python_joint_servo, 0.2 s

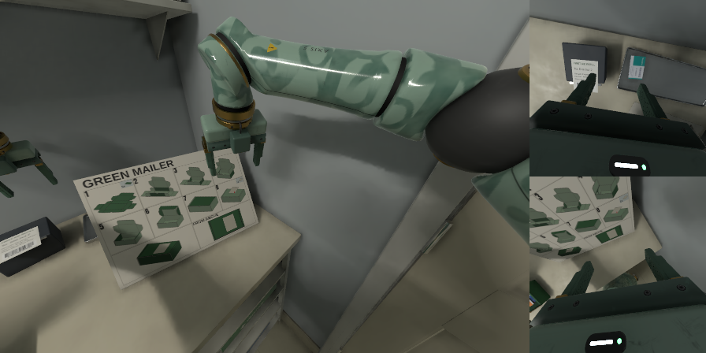R joints 123 -5 -89 69 -113 103 14, 517 113 1136, 28 14 -95, 49 -87 1, 91. L joints 102 67 -70 43 -149 116 -16, 497 696 1043, 14 16 -98, 75 -66 0, 74. Torso joints 284. Base. Head 6 34. Camera 176 10 1338, 82 9 -56, 11 -99 0
right.servo_j([2.148, -0.088, -1.552, 1.203, -1.976, 1.792, 0.237])
right.gripper.move(0.091)
left.servo_j([1.772, 1.163, -1.216, 0.752, -2.605, 2.022, -0.282])
left.gripper.move(0.074)
torso.move(0.284)
base.move(0.000, 0.000, 0.000)
head.move(0.106, 0.592)

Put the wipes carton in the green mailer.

right.servo_j([2.146, -0.088, -1.552, 1.203, -1.976, 1.792, 0.237])
left.servo_j([1.701, 1.071, -1.235, 0.677, -2.532, 1.908, -0.145])
